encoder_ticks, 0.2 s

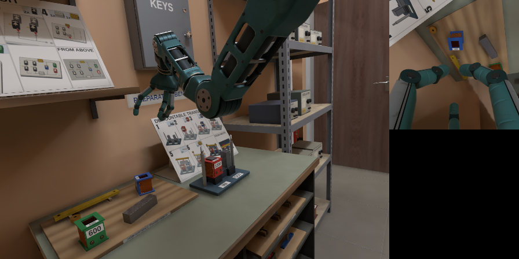R joints 14 39 97 -16 -96 -134, 617 -130 1115, 29 18 -94, -49 87 2, 58, tips 0 -18 152, 16 9 153, -67 38 152. Torso joints 777. Base. Camera 30 383 1203, 63 -75 -20, -78 -62 -11
2208,2494,3152,1863,961,528,58,0,-18,152,16,9,153,-67,38,152,777,0,0,2048

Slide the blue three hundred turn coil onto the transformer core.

2208,2498,3153,1862,956,526,58,0,-18,152,16,9,153,-67,39,152,752,0,0,2048
